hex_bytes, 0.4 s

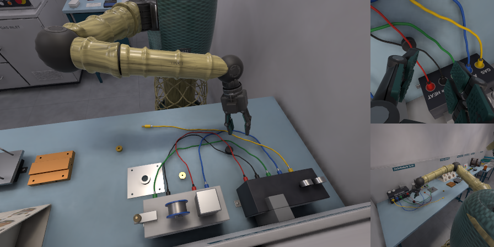R 224 541 358, 32 86 -40, 85 -44 -28, 50. Base. Camera 692, 3 82 57, 100 -3 0

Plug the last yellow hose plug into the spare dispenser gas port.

7562FD5B286A771CC08D0800800800
